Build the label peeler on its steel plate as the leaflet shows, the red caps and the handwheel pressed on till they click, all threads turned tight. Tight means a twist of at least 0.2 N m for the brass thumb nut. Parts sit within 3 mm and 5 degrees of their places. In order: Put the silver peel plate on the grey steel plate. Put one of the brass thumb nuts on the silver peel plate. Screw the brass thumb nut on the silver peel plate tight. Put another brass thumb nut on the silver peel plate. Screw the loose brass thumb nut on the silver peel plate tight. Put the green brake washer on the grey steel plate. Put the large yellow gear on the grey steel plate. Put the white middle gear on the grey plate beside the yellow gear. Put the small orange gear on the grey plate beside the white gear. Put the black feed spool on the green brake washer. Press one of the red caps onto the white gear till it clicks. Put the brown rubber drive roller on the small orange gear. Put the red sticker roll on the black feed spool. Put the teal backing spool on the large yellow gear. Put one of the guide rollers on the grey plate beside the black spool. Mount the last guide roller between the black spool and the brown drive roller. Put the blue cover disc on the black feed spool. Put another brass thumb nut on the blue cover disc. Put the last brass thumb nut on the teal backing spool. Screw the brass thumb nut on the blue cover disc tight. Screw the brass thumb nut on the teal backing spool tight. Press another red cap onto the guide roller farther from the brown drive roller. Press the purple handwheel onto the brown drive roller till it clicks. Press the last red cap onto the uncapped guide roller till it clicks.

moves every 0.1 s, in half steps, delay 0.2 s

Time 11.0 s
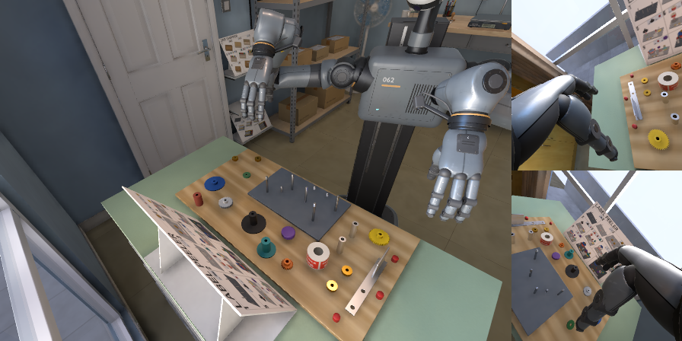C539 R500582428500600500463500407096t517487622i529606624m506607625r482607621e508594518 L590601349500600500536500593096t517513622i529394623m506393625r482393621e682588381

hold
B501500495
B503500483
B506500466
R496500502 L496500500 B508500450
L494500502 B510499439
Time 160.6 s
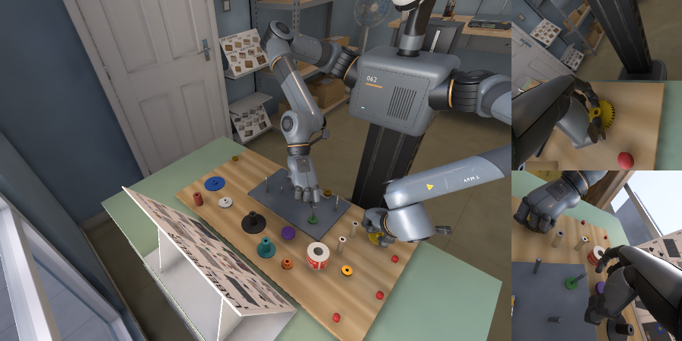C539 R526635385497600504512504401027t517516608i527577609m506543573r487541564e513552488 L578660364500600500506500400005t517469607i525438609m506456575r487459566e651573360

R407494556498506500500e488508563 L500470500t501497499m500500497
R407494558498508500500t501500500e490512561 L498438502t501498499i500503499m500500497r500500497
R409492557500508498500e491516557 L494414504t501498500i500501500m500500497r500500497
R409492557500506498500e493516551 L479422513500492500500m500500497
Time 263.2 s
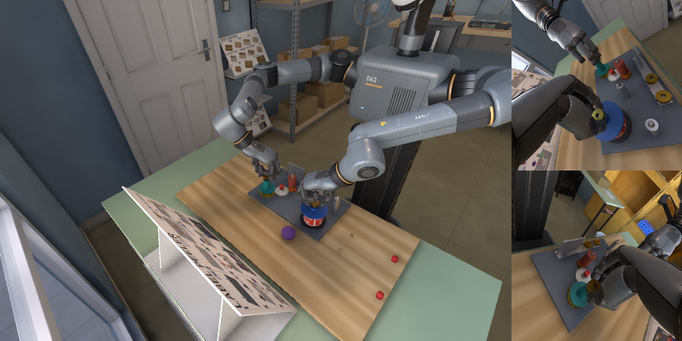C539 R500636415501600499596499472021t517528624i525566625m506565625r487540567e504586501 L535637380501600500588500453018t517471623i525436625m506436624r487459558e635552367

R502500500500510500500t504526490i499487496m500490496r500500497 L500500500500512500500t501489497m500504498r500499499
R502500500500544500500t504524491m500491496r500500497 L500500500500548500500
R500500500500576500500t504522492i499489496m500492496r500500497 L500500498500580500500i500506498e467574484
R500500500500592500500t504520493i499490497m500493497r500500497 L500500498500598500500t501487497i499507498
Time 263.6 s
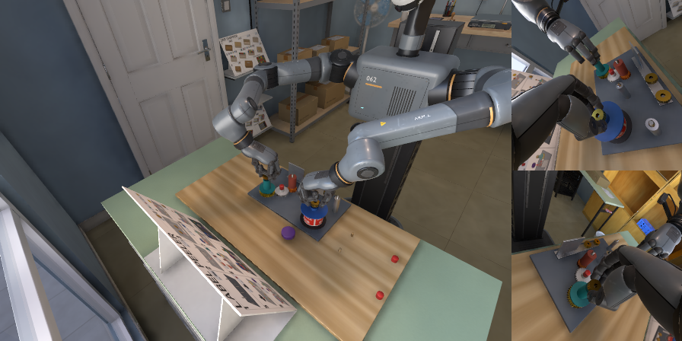C539 R500637415501600500595499469018t516530623i525565624m506564624r487540563e504586502 L535637380500600500586500450019t517471623i525436625m506437624r486458557e635554367

R500500502500598502500t503519494 L498500498500606500500t501486496i499508497m500505498e419562517
R502500500498596502500t503518494r500501497 L500500498502604498500t501485495i499509497m500506498
R500500498498590500500m500493497e511464555 L500500500500596498500e408536542
R500500500498586500500i499490497 L498500500500592498500t501484495i499510497m500507497
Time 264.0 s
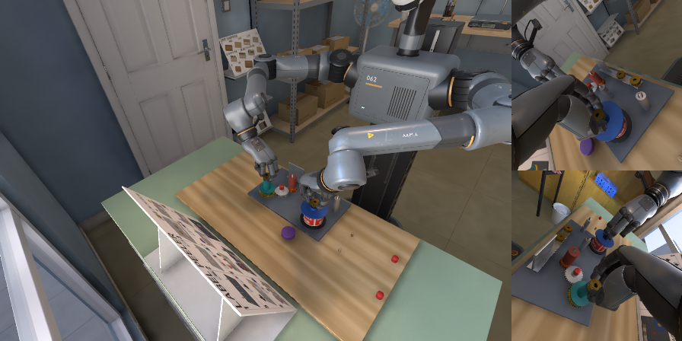C539 R500637415500600501557501418018t517530623i525565624m506564623r487540559e504582519 L535637380500600499536499407018t518471623i525435625m506436624r486457556e624569366

R502500500498584500500 L498500500500590498500t501483495i499511497m500508497
R502500498500584500500t502519494i499489497r500501499e503518514 L498500500498590498500t501482494e424516563
R502500498500590500500 L498500500498596500500
R502500498500596500500t503520493r500501499 L498500502498598500500t501485496i499509498m500507498e445502559
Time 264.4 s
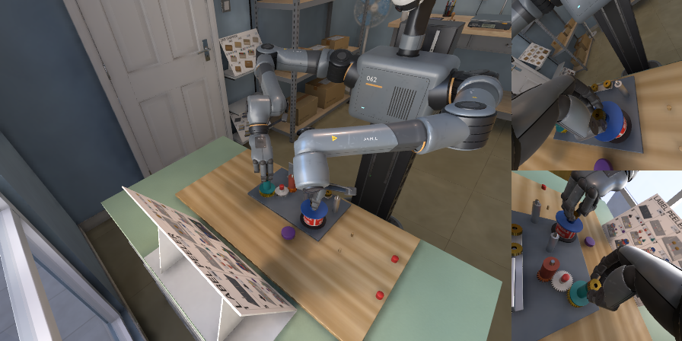C539 R500637415500600501495501400018t517530623i525565624m506564623r487541557e506577528 L534637380500600500467500405018t517470623i525435625m506436624r486457556e606576376

R500500496500600502500 L500498502498566498500t500495499i500504499m500503499
R500500496500602502500 L500498500498528498500t500501500i500500499m500499500
R500500496500604502500 Lt500501500i500499500m500498500
R500500498502600502500t503516495i499491498m500494498 L500500500498498500500t500501500i500498500m500498500
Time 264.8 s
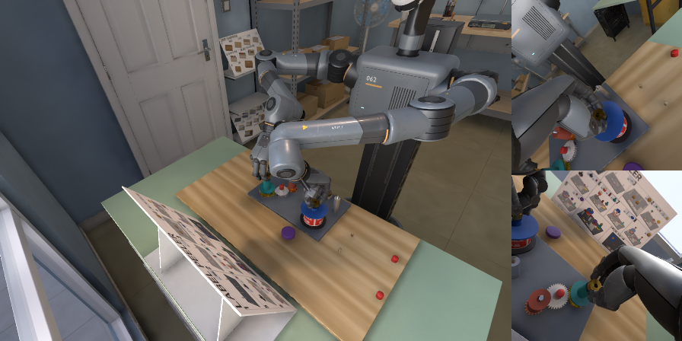C539 R500637415501600501432501427018t516530623i525565624m506564623r486543556e505583524 L534637380500600500418500442018t518471623i525435625m506436624r486457556e596577387

R498500498502566502500t501506498i500497499m500498499e498512436 L500500500500460500500t500502500i500498500m500498500
R498500498502528502500t500499500i500501500m500501500 L500500500500416500500t500504500i500496500m500496500
L502500498500394500500i500496500e566486436
R500498500504498500500t501499500i500502500m500502500 L504500498500390502500t500502500r500500501
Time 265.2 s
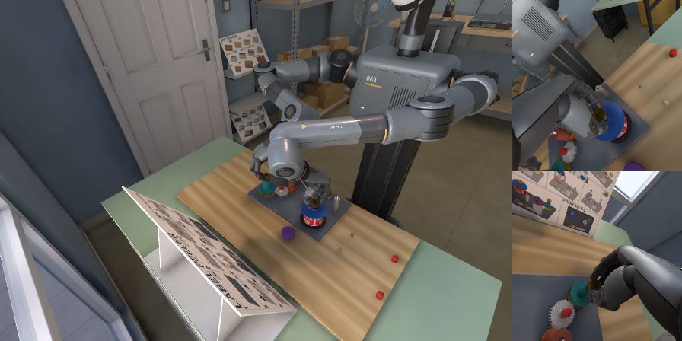C539 R500637415500600499401500483019t515530623i525565624m506565624r486543556e503588509 L534637380500600500424500436023t518473623i525433625m506434624r486457556e596577386

R500500500502462498500t501499500i500503500m500503500 L502498500502388502500t499501500i500499500r500501505e596470428
R500500502500422498500t501497500i500504500m500504500 L502498500502388502500m500499500
R500500506500400500500 L502498502502388502500t499501500r500501505
R500500506500396500500t500498500m500501500 L502498504502390502500t500498500i500503500m500502500r500502507e596450468
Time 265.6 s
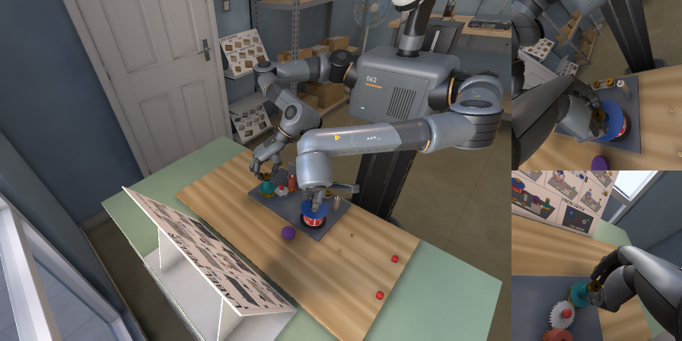C539 R500637414501600500403501475024t515527623i525567624m506567624r486543556e503587510 L534637379500600499494499400030t518476623i526429625m506431624r487458557e612573372

R500500504500400500500t500498500r500499503 L502498502500394502500t500496500i499506500m500505500
R498498502498406498500r500498506 L502500502500400502500r500501504e555416509
R496498502498412498500t501499500m500501500r500498508 L502500502502428502500t500496500i499506499m500505500
R496498502498416498500i500501500m500501501 L502498502502468502500t500499500i500501499
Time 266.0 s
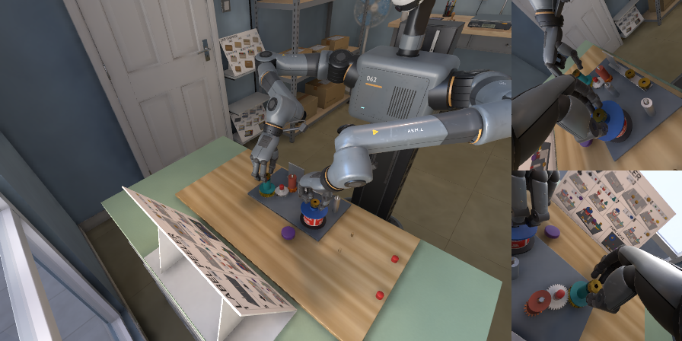C539 R500637415500600501445501416029t516525623i526570624m506570624r486542557e505582526 L534637380501600499568498427027t517475623i525431625m506432624r487460566e632562365

R496500500500416498500t501499500r500500505 L500500500500492502500t501486496i499509497m500506497r500500499
R498500496500414500500 Lt503472489i499514495m500512494r500500497
R500498498500414500500r500500502 Lt504467486i499517494m500514493
R500500500500408498500 Lt504470488i499516495r500500497
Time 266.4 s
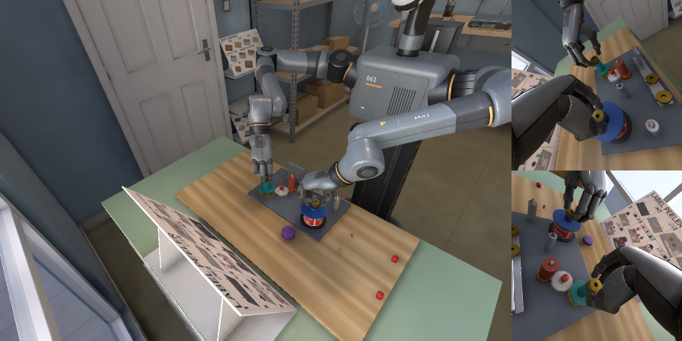C539 R500637415500600501507501400031t517523623i526571624m506570624r487540565e506579527 L534637380501600500588500453020t517473623i525435624m506436624r487460567e635553367

R500500500500400496500i500499500m500499500 Lr500500497
R500500498502396498500t500504500i500496500m500495500e493526410 Lt503473489m500512495r500500497
R502498498502398498500 Lt503475491i499514496m500511496r500500497e500498500
R502498498502426498500i500496500m500495500 Lt503478493i499512497m500509497r500500497
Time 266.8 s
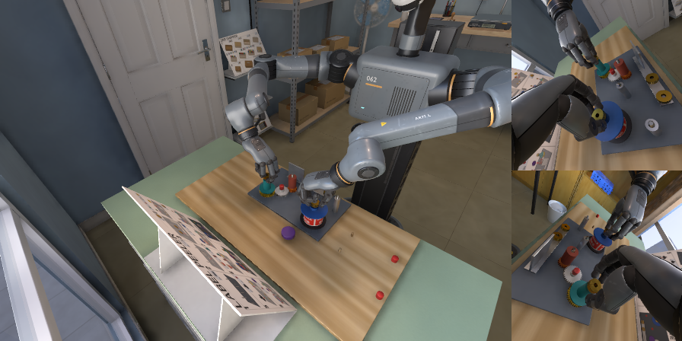C539 R500637415500600500569500427031t517523623i526571624m506570625r487540566e504585516 L535637380500600500588500453017t517470623i525436624m506437623r487460563e636553367

Rt500503500i500495500m500496500 Lt502481494i499511497m500508497
R500500502502492500500t500503500 Lt502484495i499510497m500507497r500499498
Rt500501500i500499500 L500500500t501486496i499508498m500505498r500499498
R500500500500500500500t501514497i500494498m500493497r500500498 Lt501488497i499507498
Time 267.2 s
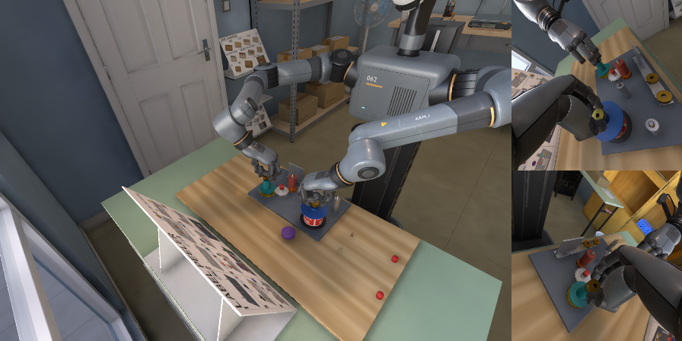C539 R500637415501600499596499471023t517526623i525566625m506565625r487540566e504587501 L535637380500600500588500453018t517471623i525436625m506437624r487460559e635553367

Rt503525491i499488496m500488494r500500497 Lr500499499
R500500502500502500500t503525491i499487496m500488494 L500500500500502500500
R500500502500528500500i499487496m500487495r500500497 L500500500500528500500t502487496r500499499
R500500502500564500500t503523492r500500497 L500500498500566498500e477568483
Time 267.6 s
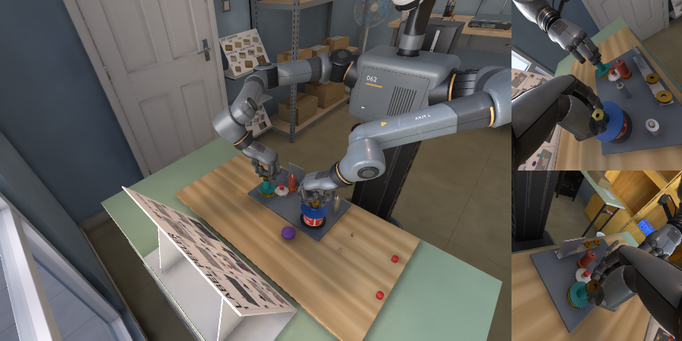C539 R500637415501600500596499472018t517529623i525565624m506563624r487540565e504587501 L535637380500600500588500453019t517471623i525436625m506437624r487459557e635553367

R500500502500586502500 L500500498500592498500t501486496i499508498r500499499
R500500502500596500500t503521493i499488496m500489495r500500497 L500500500500604500500t501484495i499510497m500507497e426568506
R500500502500598500500t502518494i499489497m500490496 L500500500502606500500t501483495i499511497
R500500502500594500500t502516495i499490497m500491496r500501497 L498500500500600500500e408544536
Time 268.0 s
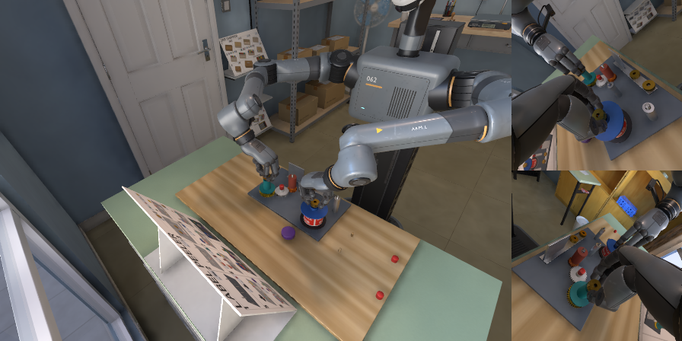C539 R500637415500600500577500437018t517530623i525565624m506563624r487540561e503585512 L535637380501600499562499421018t518471623i525435625m506437624r486458556e631564365

R500500502498588500500t502515496i499491498m500491497 L498500500500594498500t501483495
R500500502498586502500t502514496m500492497r500501498 L498500500500592498500e413520559
R502500500498584502500i499492498r500501498 L498500500500590498500
R502500500498586500500t502513496e500524508 L498500500498594500500
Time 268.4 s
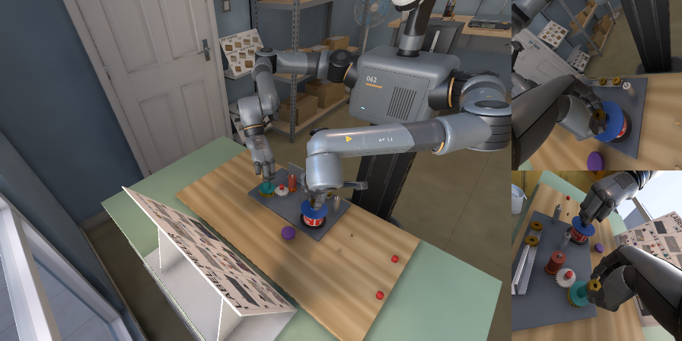C539 R500637415500600501519501402018t517529623i525565624m506563624r487541558e505579526 L534637380500600500492500400018t517470623i525435625m506436624r486457556e613574372

R502500500500592500500m500493497r500501499 L500500500498600500500t501485495
R502500498500598500500t502512497i499493498 L500500500498584498500t500491498i500506499m500504499
R502500498500602502500 L500500500498546498500t500499500i500501500m500501500
R502500498500604502500t501513497i499492498e489528422 L500500500498516500500t500501500i500499500m500499500
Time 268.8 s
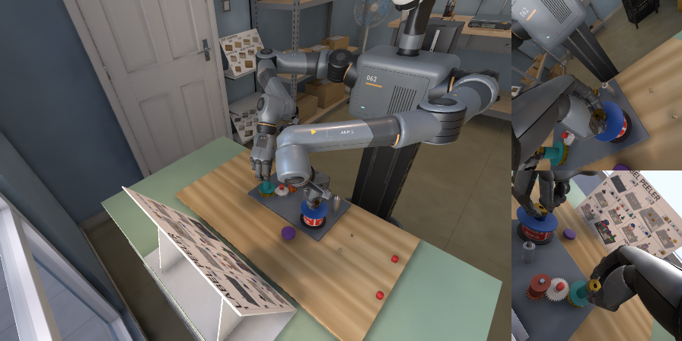C539 R500637415501600501455501411018t517529623i525565625m506563625r486542556e506582527 L534637380499600500429500429018t517470623i525435625m506436624r486457556e598577384

R502500498500604502500 Lt500501500i500498500m500498500
R502500498502584502500t501508498i500496499m500496499 L500502500500480500500t500502500i500498500m500498500
R502500498502546502500t501501500i500501500m500499500 L500502500500436500500t500502500i500498500m500497500e524496473
Rt501499500m500501500e499498482 L502500500500402500500t500504500i500496500m500496500
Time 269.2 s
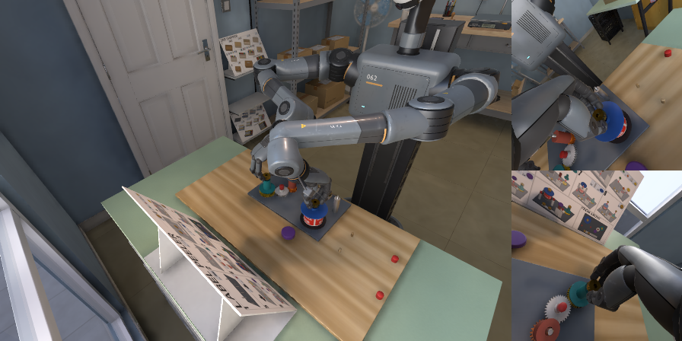C539 R500637415501600500406501467019t516528623i525564625m506563624r486543556e504588513 L534637380500600500416500445022t517472623i525434625m506435624r486457556e595577387

Rt501499500i500502500m500502500 L502496500500392500500t500502500
R502500498500480500500t501498500i500503500m500502500 L504496498502390502500t500502500i500497500r500501502e592480424
R502500498500440500500t501498500i500503500m500503500 L504498500502388502500i500499499m500499500r500501505
R502500502500410500500t500496500i500505500m500506500r500499503 L504498502502388502500t500501500r500501505e605462444
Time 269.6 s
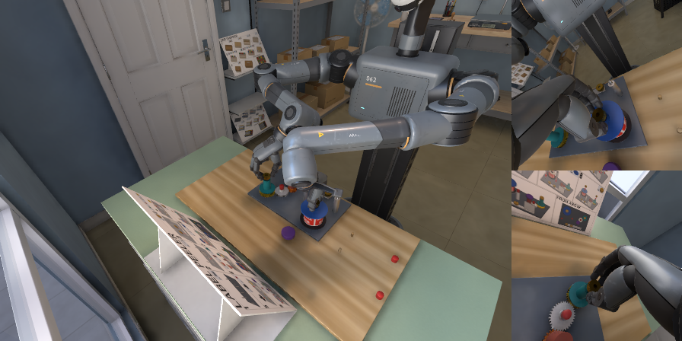C539 R500637415501600500401501487022t516526624i525566625m506564625r486543556e503590507 L534637380500600499463499407028t517475623i526430625m506431624r486457556e605576378

R500498506500398500500t500497500i500503500m500506499r500498506 L502498504500390502500t500501500r500501505
R498498506500398500500m500504500r500497507 L500496504500392502500t500496500i500505500m500505500r500501507e587440479
R498500504498404498500m500501500r500499506 L500498504502396502500i500504500e568424498
R498500500498408498500r500500505 L502500502502410504500i500504500m500505500
